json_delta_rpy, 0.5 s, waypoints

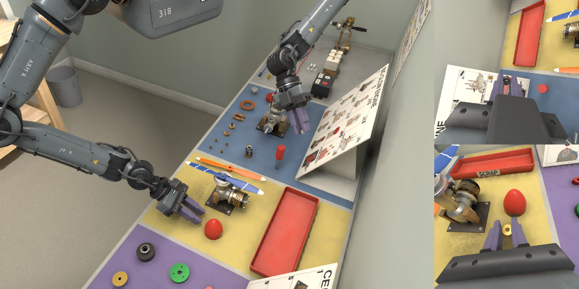R 345 -191 19, 68 41 -61, 51 -86 0, 23. L 413 153 207, 72 -25 -65, -69 -28 -67, 16. Base. Camera 759 -510 838, -52 48 -71, 67 74 2

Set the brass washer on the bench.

{"right": {"position": {"x": -0.1, "y": -0.5, "z": -0.2}, "rotation": {"roll": -0.1, "pitch": 0.1, "yaw": 0.0}, "grip": 0.41}, "left": {"position": {"x": 0.1, "y": 0.0, "z": 0.1}, "grip": 0.00}, "base": {"forward": 0.1, "left": -0.2, "turn_left": 0.0}}
